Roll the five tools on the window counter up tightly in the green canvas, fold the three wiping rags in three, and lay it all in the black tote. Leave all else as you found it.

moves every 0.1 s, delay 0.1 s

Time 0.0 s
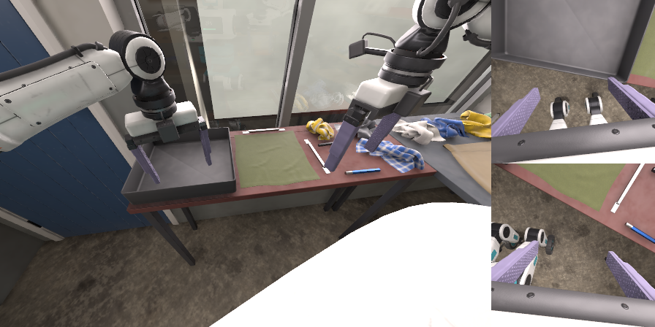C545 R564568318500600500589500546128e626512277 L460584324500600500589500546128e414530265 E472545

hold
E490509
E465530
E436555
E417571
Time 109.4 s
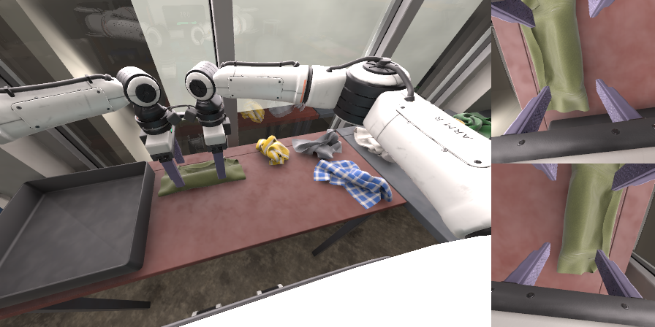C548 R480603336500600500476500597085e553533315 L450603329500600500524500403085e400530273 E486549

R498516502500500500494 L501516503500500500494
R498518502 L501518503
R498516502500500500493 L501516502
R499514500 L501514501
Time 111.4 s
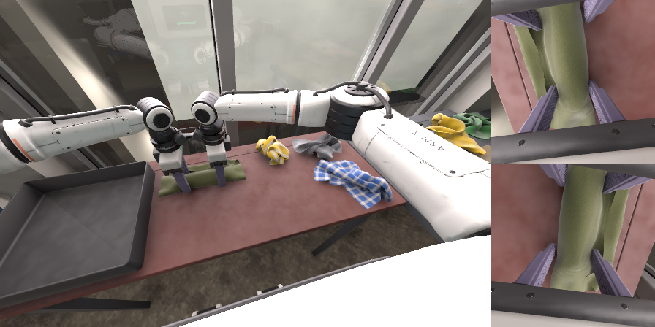C548 R480619337500600500476500597067e551541315 L451619330500600500524500403058e402537275 E486549

R500500500500500500494
R500500500500500500494 L500500500500500500494
R500500500500500500494
R500500500499500500494 L500500500500500500494
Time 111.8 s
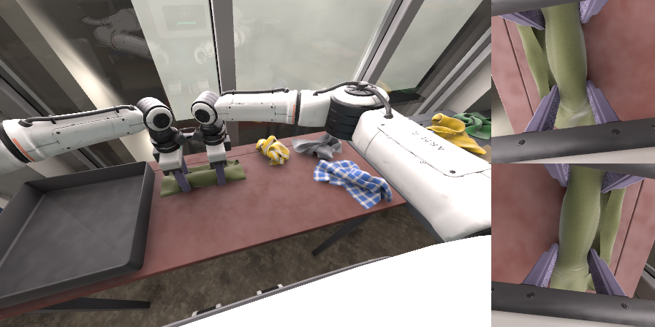C548 R479619337500600500476500597056e551541315 L451619330500600500524500403048e402537275 E486549

R500500500499500500494
R501500500500500500494
R501501500500500500494 L499501500500500500494
hold
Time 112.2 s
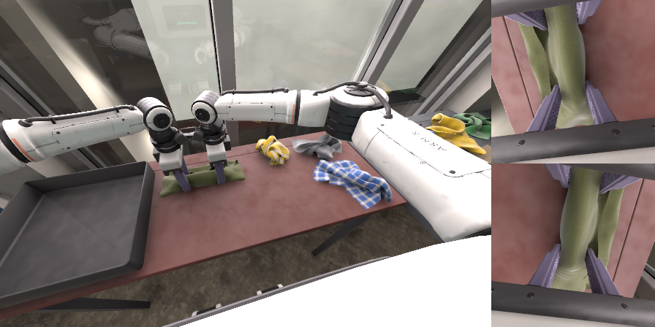C548 R479619337500600499476501597046e551542315 L451619330500600500524500403044e402537275 E486549

R501501500500500499494
hold
R501501500500500500494 L499501500500499500494
hold
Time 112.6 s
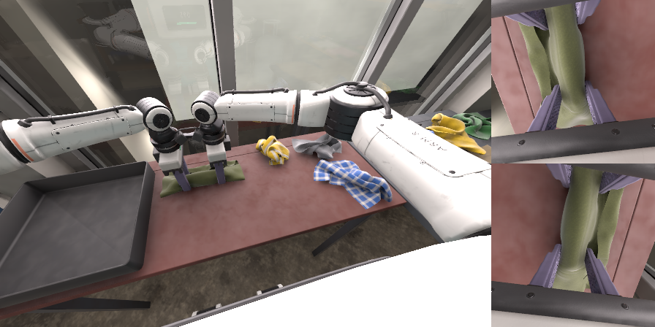C548 R479619337500600499476501597044e550542315 L451619330500600500523500403043e401537275 E486549

hold
hold
hold
hold
R501497500 L500497499
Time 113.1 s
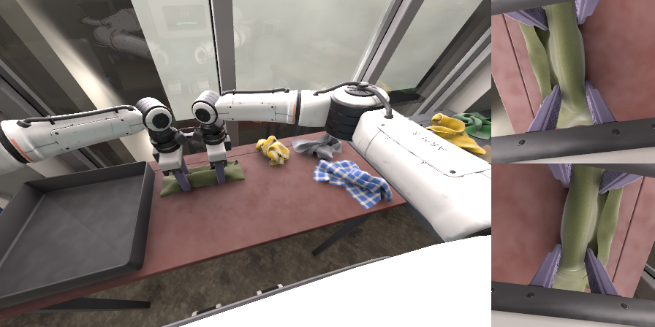C548 R479619337500600499476501597043e551542315 L451619330500600501523500403042e401537275 E486549

R501494499 L500493499
R501492499 L500491499
R501491499500501499504 L500490499
R500491499500500500504 L501491498499500500494
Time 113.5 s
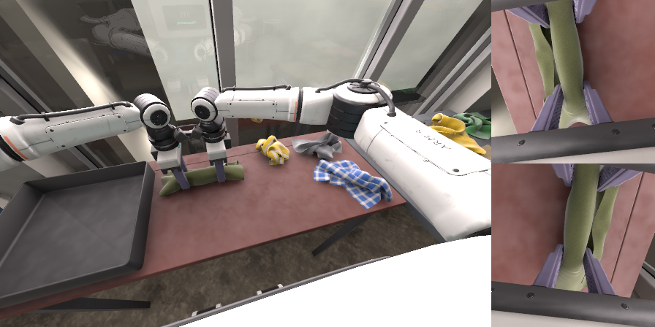C548 R480616337500600499476501597038e551541315 L451616329500600500524500403037e401536275 E486549

R499491499 L501491499
R500491499500500500500 L501491500
R500491498500500500504 L501491500
R500495499500500500504 L500495499500500500494
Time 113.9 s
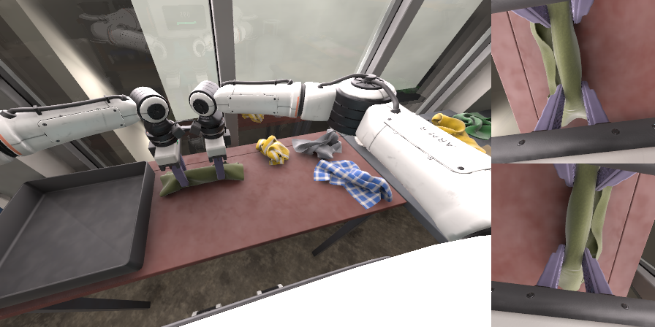C548 R480613336500600500476500597027e552539315 L451613329500600500524500403031e401534274 E486549

R500498500500500500504 L500498499
R500500500499500500504e499497500 L500500500500500500494
R500500499499500500504
R500500500500500500504 L500501500500500500494
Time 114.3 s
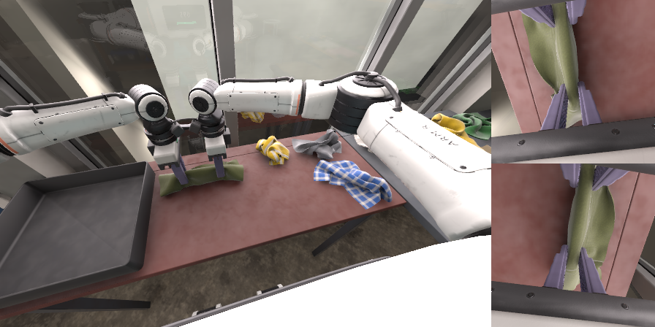C548 R480612336500600499477501597017e552538315 L451612329500600500524500403019e400534274 E486549

R500501500501500500504
L500500500500500500494
hold
L500500500500500500494
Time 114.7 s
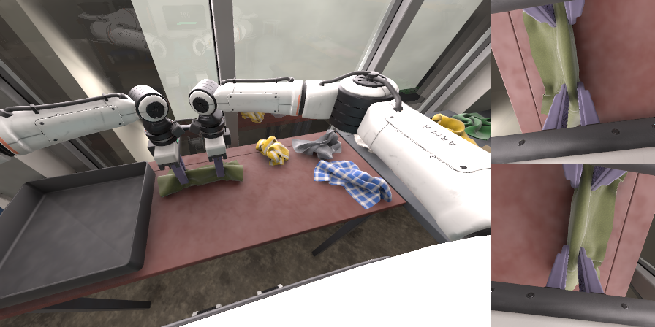C548 R480612336500600500477500597016e552538315 L451612329500600500524500403016e400534274 E486549

hold
hold
R500497498 L501497498
R501493497 L501493497
R501491496 L501491496
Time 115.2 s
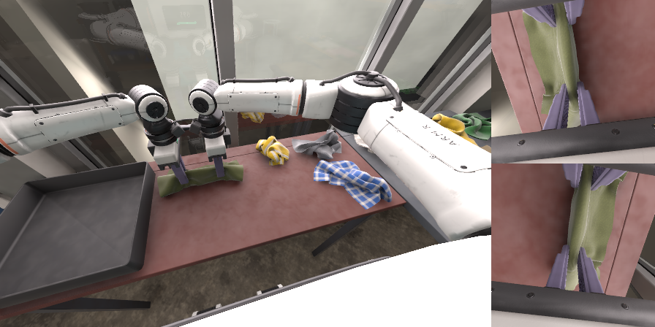C548 R480612336500600500477500597016e552537315 L451612328500600500524500403016e400534274 E486549

R501490496 L501490496
R501490497 L501490497
R501490497 L501489497
R501490496 L501489496
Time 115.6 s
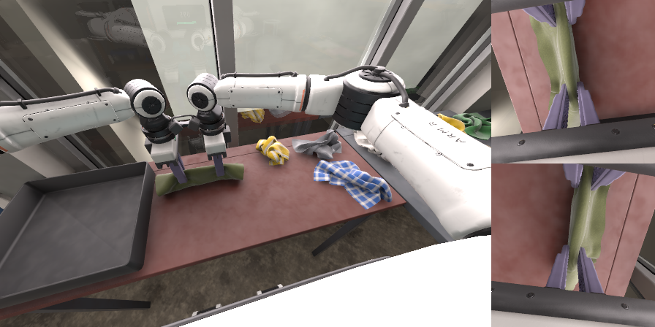C548 R480608334500600500477500597016e553536315 L451608327500600500524500403016e399532273 E486549

R501491496 L501490496
R500494498 L501494498
hold
hold
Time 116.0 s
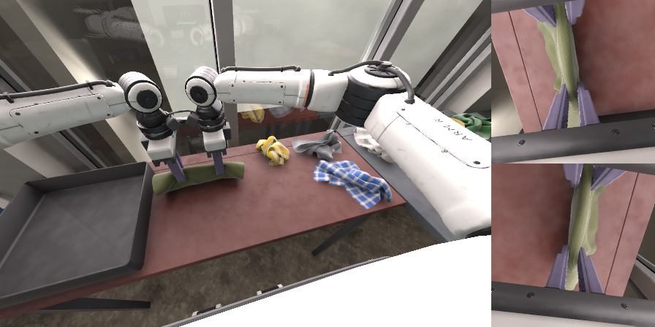C548 R481605333500600500477500597016e554534315 L452604326500600500524500403016e399530273 E486549

hold
hold
hold
R502500491 L503499490
R505500482 L505500482
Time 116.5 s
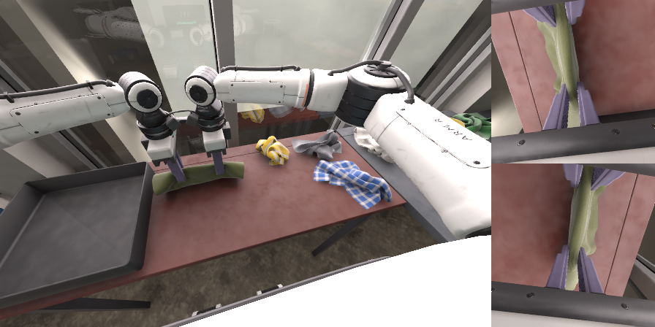C548 R481605332500600500477500597016e554534315 L452605325500600500524500403016e399530273 E486549

R505501480 L506500481e494497495
R504502484e505498500 L505501484e494497495
R503503488501500500500e505496500 L503503487502501500500e494498495
R502503490504500501500 L502504490504501501500
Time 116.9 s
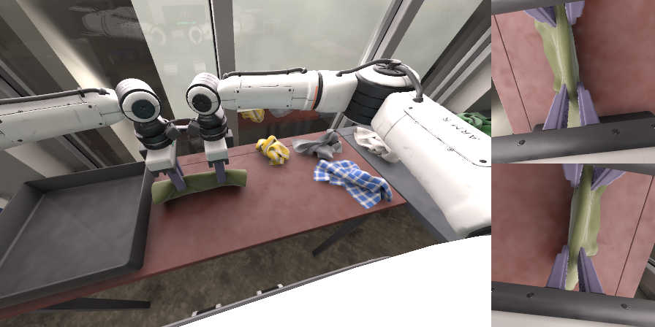C548 R483605325500600500477500597016e557534315 L454605318499600501524501403016e396529271 E486549

R502505491506500501500 L502505491505500501500
R502506493506500501500 L502506493506500501500
R502506494506499502500 L502506494506500501500
R501505495506499502500 L502505494506500502500
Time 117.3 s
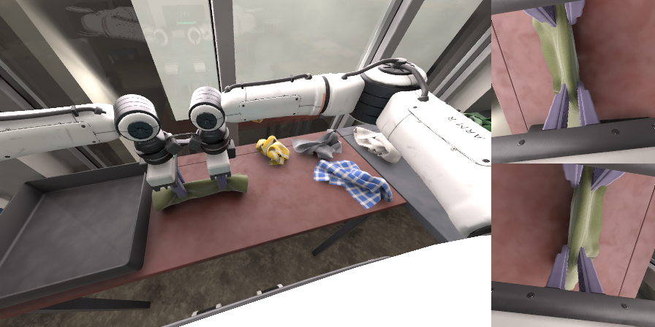C548 R484608321498600509477491597016e559533315 L455608314498600509524510403016e393529268 E486549

R501504495508500502500 L501504495509501503500
R501504495512500503500 L501503495512501503500
R501503496513500503500 L501502496513500503500
R501502496513500503500 L501502496513500504500
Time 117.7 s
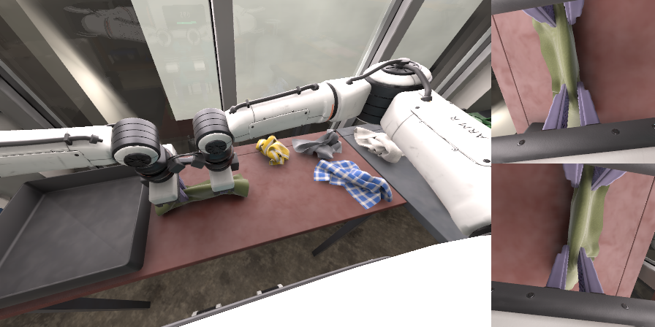C548 R484610319494597524477475594016e561533316 L455610312494597524523525406016e391530267 E486549

R501502496513500503500 L501502496513500504500
R501502496513500503500 L501502496513500503500
R501502497513499503500 L501502497513501503500
R501502497513499503500 L501503497513501504500e507505506
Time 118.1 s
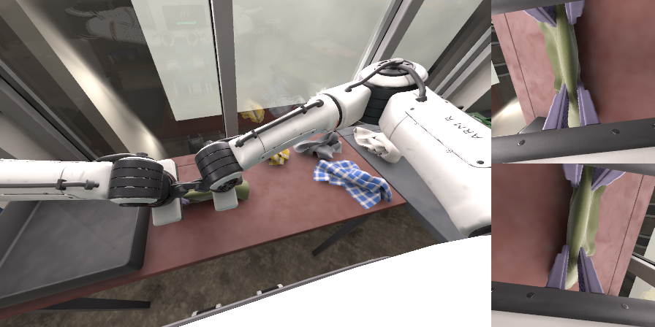C548 R484611318490590543479456587016e560533316 L455611310490589543522545413016e391531267 E486549

R501502497512500503500e487500499 L500502497512500504500
R501502497512500503500 L500502497511500503500
R501502497512500503500 L500503497511500503500
R501502497511500502500 L501503497511500503500
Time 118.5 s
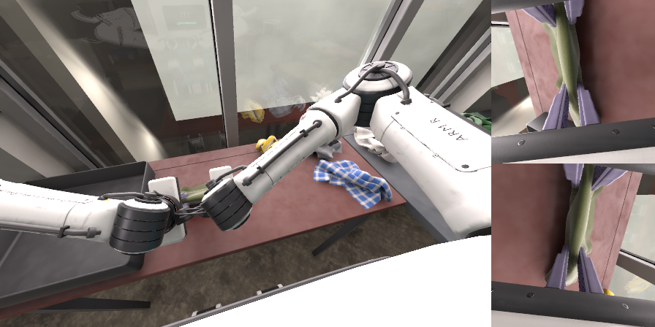C548 R485612316485579559481439577016e555534315 L456611309486579560519562423016e394534269 E486549

R501501497511500502500 L501502497511500504500
R501501497511500502500 L500502497510500503500
R500501498507500502500 L500501498506500501500
L500501500
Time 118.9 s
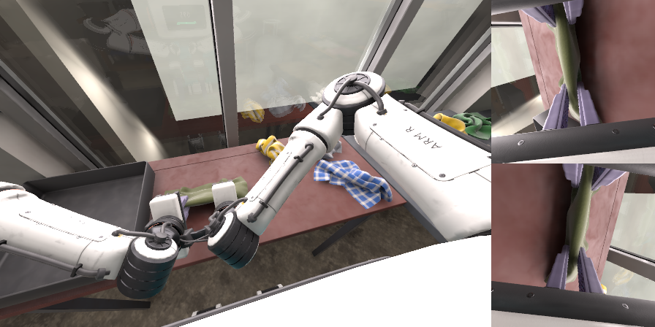C548 R485612315483568571484427566016e548537315 L456612308483567572516574435016e398540273 E486549

hold
hold
hold
hold
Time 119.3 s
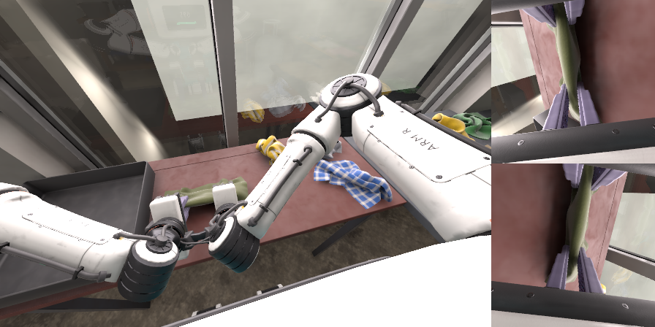C548 R485612315482567572484426565016e547538314 L456612308483567572516574435016e399541273 E486549

hold
hold
R500499500500500500510 L500499500500500501510
R500498500
R501498499499500500500 L501499499499500500500
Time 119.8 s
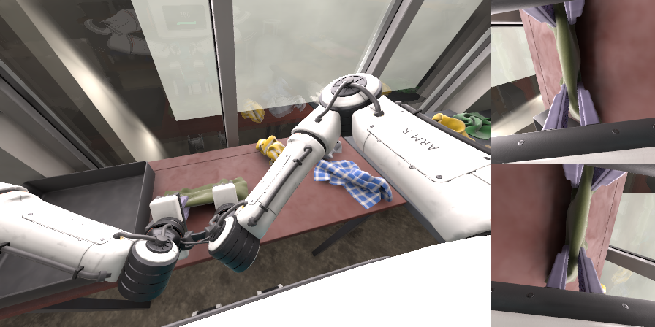C548 R485612315482567572484426565016e547538314 L456612308482567572516574435016e399540273 E486549

R501499497497500499500 L501498497498500499500
R501499495497500499500 L501498495497500499500
R501499493497500499504 L501500494497500499504
R502500492497500499500 L502500493497500499500
